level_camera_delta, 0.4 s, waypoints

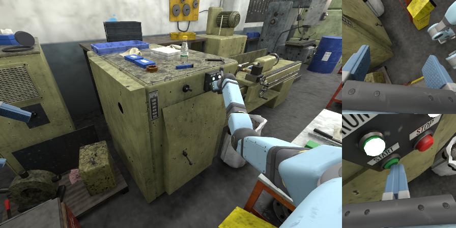R 288 418 941, -15 65 75, 98 0 20, 0. L -336 217 244, 72 63 30, 3 40 -92, 94. Camera 1401, 0 54 84, 100 0 0

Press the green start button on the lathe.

R508500491500500500500 L500500501500500500500
